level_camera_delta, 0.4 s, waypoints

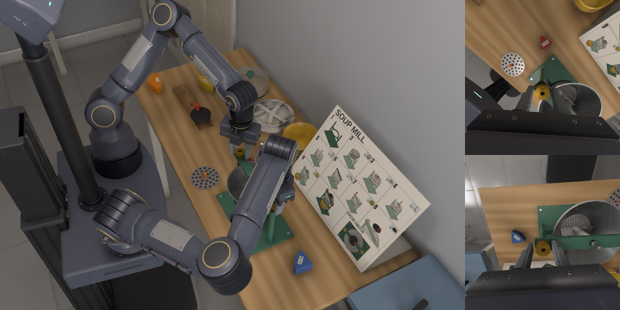R 114 1020 703, 0 100 0, -46 0 89, 38. L 24 1018 893, 0 100 0, 92 0 -38, 38. Base. Camera 1225, 0 76 65, 100 0 0

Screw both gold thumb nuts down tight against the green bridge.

R500500501500500500462 L500500500500500499462 B500500500
